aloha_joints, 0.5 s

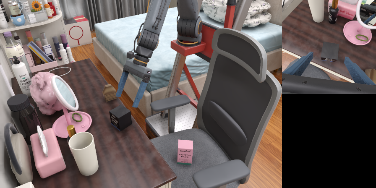R joints -33 21 115 -36 15 50, 638 325 894, 52 16 -84, 27 -96 -1, 108. Torso joints 541. Camera 922 1119 1502, -33 -75 -57, -89 44 -6
[-0.583, 0.373, 2.001, -0.630, 0.265, 0.879, 0.85, 0.541]

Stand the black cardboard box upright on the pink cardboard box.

[-0.562, 0.488, 1.952, -0.781, 0.205, 1.017, 0.85, 0.541]
